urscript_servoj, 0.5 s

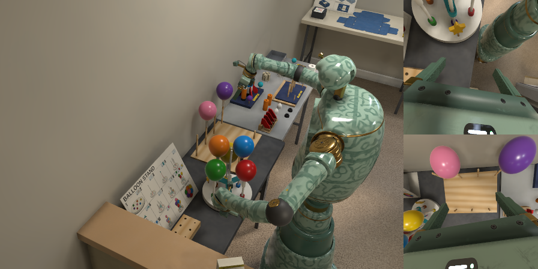R joints 62 54 -44 107 104 -119 78, 516 -318 360, 36 2 -93, 3 -100 -1, 110. L joints 65 70 -94 101 124 -64 -67, 363 305 143, -9 -48 -87, -98 18 0, 110. Torso joints 412. Base. Camera 161 1460 1497, 23 -75 -62, -95 -32 4
servoj([1.0905, 0.9492, -0.7682, 1.8724, 1.8184, -2.0728, 1.3616]) # right
rq_move(1) # right
servoj([1.1394, 1.2273, -1.6347, 1.7571, 2.1680, -1.1088, -1.1635]) # left
rq_move(0) # left
set_torso([0.412])
set_base([0.000, 0.000, 0.0000])

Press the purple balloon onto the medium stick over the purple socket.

servoj([1.0351, 0.8893, -0.5962, 1.3734, 1.6160, -1.8857, 0.7765]) # right
rq_move(0) # right
servoj([1.1401, 1.2280, -1.6346, 1.7583, 2.1685, -1.1099, -1.1626]) # left
set_torso([0.411])
set_base([0.000, 0.000, 0.0001])
